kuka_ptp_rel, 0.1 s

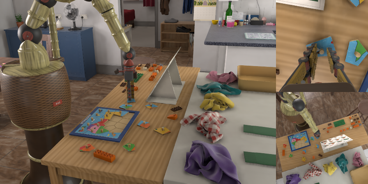R joints -47 31 42 83 0 24 14, 406 402 32, 0 -1 -100, 54 -84 0, 25. Torso joints 307. Base. Camera 1470 -808 725, -59 71 -38, 78 63 -3

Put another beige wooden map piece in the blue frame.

GRIP(0.0)
